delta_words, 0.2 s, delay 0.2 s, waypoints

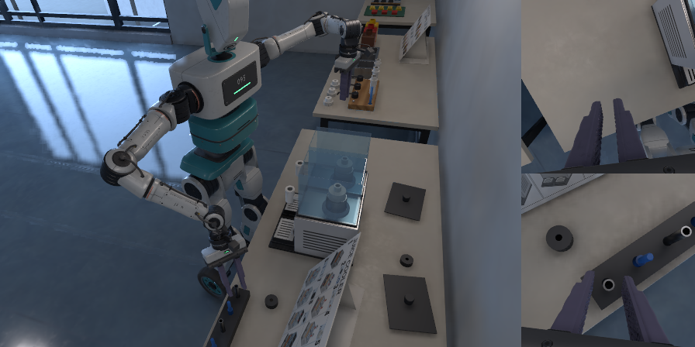R -142 1015 672, 17 94 -30, -87 0 -49, 38. L 287 709 1327, 0 100 0, -56 0 -83, 16. Base. Camera 1809, -4 63 77, 100 6 0

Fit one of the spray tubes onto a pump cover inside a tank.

R right 0 tipaway 0 close 38 L right 0 tipleft 1 B501500500
